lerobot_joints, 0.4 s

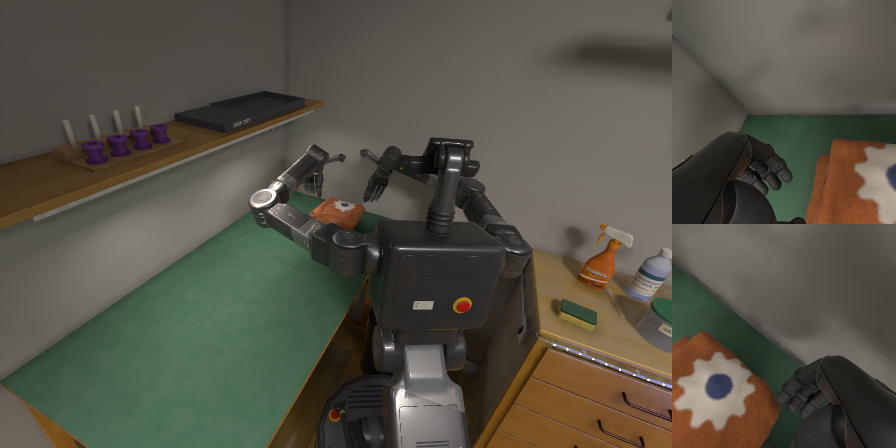R joints 103 7 -80 69 -107 83 -96, 603 68 139, -20 35 -92, 92 -24 -29, 40, tips 15 19 124, 21 74 126, 4 74 125, -12 75 122, -27 77 109. L joints 96 47 -70 85 64 -79 50, 638 270 141, -2 -13 -99, -98 -20 5, 36, tips 15 -21 125, 21 -72 126, 4 -72 125, -13 -73 121, -27 -75 109. Torso joints 187. Base. Camera -639 358 776, 84 -12 -52, -9 -99 8
{"right_j1.pos": 103.1, "right_j2.pos": 6.8, "right_j3.pos": -79.6, "right_j4.pos": 68.8, "right_j5.pos": -107.3, "right_j6.pos": 83.4, "right_j7.pos": -96.0, "right_grip.pos": 41, "right_thumb_x.pos": 15.2, "right_thumb_y.pos": 19.4, "right_thumb_z.pos": 124.2, "right_index_x.pos": 21.0, "right_index_y.pos": 73.9, "right_index_z.pos": 125.7, "right_middle_x.pos": 4.0, "right_middle_y.pos": 74.4, "right_middle_z.pos": 125.4, "right_ring_x.pos": -12.3, "right_ring_y.pos": 75.3, "right_ring_z.pos": 121.8, "right_little_x.pos": -27.5, "right_little_y.pos": 77.1, "right_little_z.pos": 109.3, "left_j1.pos": 95.7, "left_j2.pos": 46.8, "left_j3.pos": -70.2, "left_j4.pos": 85.5, "left_j5.pos": 64.5, "left_j6.pos": -79.4, "left_j7.pos": 50.2, "left_grip.pos": 37, "left_thumb_x.pos": 15.3, "left_thumb_y.pos": -21.4, "left_thumb_z.pos": 124.9, "left_index_x.pos": 20.8, "left_index_y.pos": -72.5, "left_index_z.pos": 125.6, "left_middle_x.pos": 3.8, "left_middle_y.pos": -72.3, "left_middle_z.pos": 125.4, "left_ring_x.pos": -12.7, "left_ring_y.pos": -73.2, "left_ring_z.pos": 121.4, "left_little_x.pos": -27.4, "left_little_y.pos": -75.1, "left_little_z.pos": 109.4, "t1.pos": 187.0, "forward.pos": 0.0, "left.pos": 0.0, "turn_left.pos": 0.0}

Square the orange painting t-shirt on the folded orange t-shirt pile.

{"right_j1.pos": 102.5, "right_j2.pos": 4.2, "right_j3.pos": -78.7, "right_j4.pos": 60.0, "right_j5.pos": -106.0, "right_j6.pos": 83.3, "right_j7.pos": -94.3, "right_grip.pos": 42, "right_thumb_x.pos": 15.4, "right_thumb_y.pos": 19.4, "right_thumb_z.pos": 124.5, "right_index_x.pos": 21.0, "right_index_y.pos": 73.8, "right_index_z.pos": 125.8, "right_middle_x.pos": 4.7, "right_middle_y.pos": 74.5, "right_middle_z.pos": 125.4, "right_ring_x.pos": -12.3, "right_ring_y.pos": 74.8, "right_ring_z.pos": 121.8, "right_little_x.pos": -27.2, "right_little_y.pos": 76.7, "right_little_z.pos": 109.2, "left_j1.pos": 95.8, "left_j2.pos": 43.5, "left_j3.pos": -69.1, "left_j4.pos": 78.4, "left_j5.pos": 69.6, "left_j6.pos": -76.9, "left_j7.pos": 35.5, "left_grip.pos": 37, "left_thumb_x.pos": 15.4, "left_thumb_y.pos": -21.5, "left_thumb_z.pos": 124.9, "left_index_x.pos": 21.3, "left_index_y.pos": -72.4, "left_index_z.pos": 125.6, "left_middle_x.pos": 3.9, "left_middle_y.pos": -72.4, "left_middle_z.pos": 125.3, "left_ring_x.pos": -12.8, "left_ring_y.pos": -73.1, "left_ring_z.pos": 121.4, "left_little_x.pos": -27.4, "left_little_y.pos": -75.1, "left_little_z.pos": 109.5, "t1.pos": 187.0, "forward.pos": 0.0, "left.pos": 0.0, "turn_left.pos": 0.0}
